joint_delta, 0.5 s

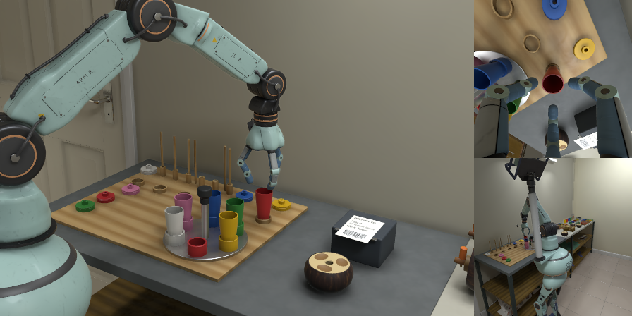R joints 24 43 79 3 53 40, 543 -241 128, 1 0 -100, 41 -91 0, 56, tips 0 -36 147, 31 18 147, -31 18 146. Torso joints 317. Base. Camera -617 -914 683, 79 51 -35, 55 -84 1

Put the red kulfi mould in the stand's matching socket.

R498526503501470500481t500512500i490494500m509494501 B500500500
